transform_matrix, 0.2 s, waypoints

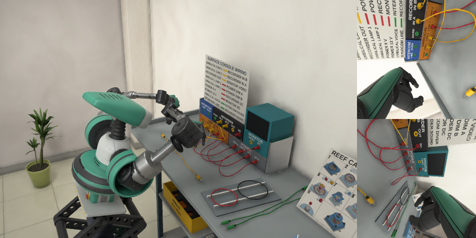R 462 -131 198, -7 -73 -68, 100 -10 0, 13, tips 15 27 124, 15 67 125, 6 43 74, -10 40 66, -21 38 59. L 525 321 192, 4 73 -68, -100 6 0, 12, tips 15 -28 124, 15 -66 125, 7 -43 74, -10 -40 66, -22 -39 60. Base. Camera -226 -1228 948, 42 80 -43, 89 -46 0
right matrix: 0.061 0.995 -0.073 0.462 0.677 -0.095 -0.730 -0.131 -0.733 -0.005 -0.680 0.198; gripper: 0.013; thumb: 0.015 0.027 0.124; index: 0.015 0.067 0.125; middle: 0.006 0.043 0.074; ring: -0.010 0.040 0.066; little: -0.021 0.038 0.059
left matrix: -0.038 -0.998 0.042 0.525 -0.681 0.056 0.730 0.321 -0.731 -0.001 -0.682 0.192; gripper: 0.012; thumb: 0.015 -0.028 0.124; index: 0.015 -0.066 0.125; middle: 0.007 -0.043 0.074; ring: -0.010 -0.040 0.066; little: -0.022 -0.039 0.060
base: 0.000 0.000 0.000

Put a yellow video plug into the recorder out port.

right matrix: 0.060 0.995 -0.074 0.463 0.677 -0.096 -0.730 -0.131 -0.733 -0.006 -0.680 0.198; index: 0.014 0.067 0.125
left matrix: -0.038 -0.998 0.041 0.526 -0.681 0.056 0.730 0.321 -0.731 0.000 -0.682 0.191
